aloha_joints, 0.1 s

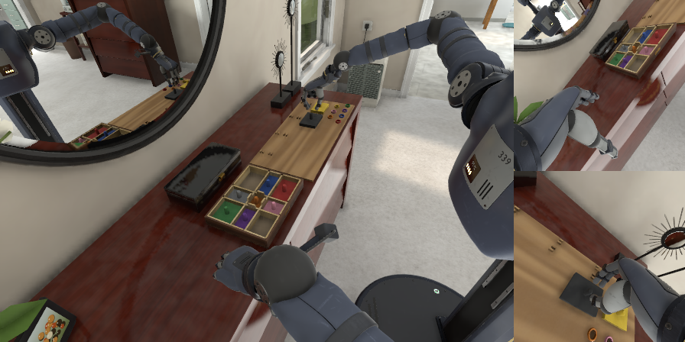R joints 17 100 -41 89 90 -31 17, 458 -631 862, 1 0 -100, 95 -30 0, 21, tips 15 29 124, 24 64 125, 6 65 126, -10 41 66, -22 39 59. L joints 101 63 -101 109 -90 51 -173, 539 226 951, 0 0 -100, -77 64 0, 96, tips 15 12 123, 21 -106 124, 4 -106 125, -13 -107 122, -28 -104 102. Torso joints 628. Base. Camera 443 475 1461, 19 -73 -65, -98 -18 -9
[1.764, 1.097, -1.755, 1.898, -1.570, 0.890, -3.016, 1.00, 0.015, 0.012, 0.123, 0.021, -0.106, 0.124, 0.004, -0.106, 0.125, -0.013, -0.107, 0.122, -0.028, -0.104, 0.102, 0.302, 1.740, -0.715, 1.546, 1.569, -0.536, 0.292, 0.22, 0.015, 0.029, 0.124, 0.024, 0.064, 0.125, 0.006, 0.065, 0.126, -0.010, 0.041, 0.066, -0.022, 0.039, 0.059, 0.628, 0.000, 0.000, 0.000]

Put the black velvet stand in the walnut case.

[1.764, 1.097, -1.755, 1.898, -1.570, 0.890, -3.016, 1.00, 0.015, 0.012, 0.123, 0.021, -0.106, 0.124, 0.004, -0.106, 0.125, -0.013, -0.107, 0.122, -0.028, -0.104, 0.102, 0.300, 1.736, -0.715, 1.544, 1.565, -0.534, 0.294, 0.22, 0.015, 0.029, 0.125, 0.024, 0.064, 0.125, 0.006, 0.065, 0.126, -0.010, 0.041, 0.066, -0.021, 0.039, 0.059, 0.628, 0.000, 0.000, 0.000]
